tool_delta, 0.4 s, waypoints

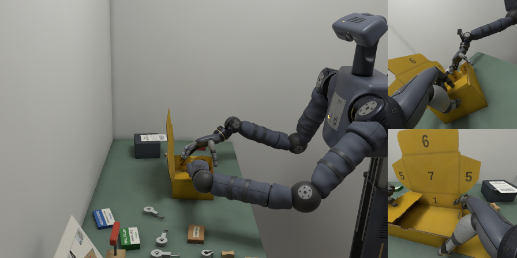R 56 770 1686, -18 74 -65, -98 -16 10, 96, tips 15 -18 120, 22 108 123, 12 116 120, -16 113 119, -28 107 101. L 53 750 1478, -8 81 58, 6 59 -81, 19, tips 15 -21 124, 15 -68 125, 6 -43 73, -10 -41 65, -21 -40 58. Base. Camera 1678, 1 35 94, 100 -4 0

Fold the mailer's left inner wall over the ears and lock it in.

R495501505504501502500t500508503i499498501m492496501r503494502l500498502 L498501502500500500497t501498500i500502500m500500500r500500500l500500500 B500500500
